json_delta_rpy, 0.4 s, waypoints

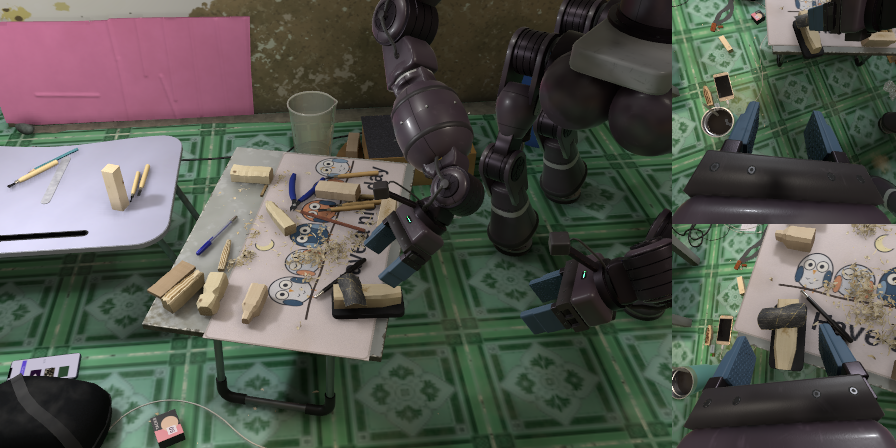R 703 -150 362, 59 -40 -70, -58 -81 -2, 78. L 698 127 436, 23 -71 -66, -95 -31 -1, 57. Camera 1402 362 1169, -57 -51 -64, -65 76 -2

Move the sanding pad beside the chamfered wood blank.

{"right": {"position": {"x": -3.0, "y": 17.4, "z": -12.4}, "rotation": {"roll": 0.0, "pitch": 0.0, "yaw": -12.5}}, "left": {"position": {"x": -0.1, "y": -0.1, "z": 0.3}}}
